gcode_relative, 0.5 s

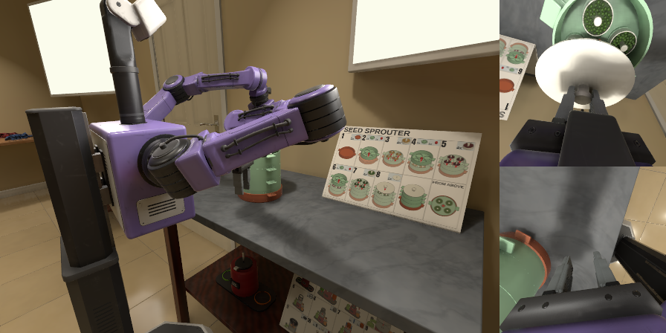R 331 -95 102, 0 0 -100, -88 -47 0, 40. L 546 13 260, 37 9 -92, -25 97 -1, 31. Base. Camera -106 -715 396, 58 76 -28, 79 -61 -4

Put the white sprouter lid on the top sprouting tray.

T2 G91 G1 X-26.9 Y-9.1 Z-21.1 A-0.2 B0.2 C1.8 S0.0
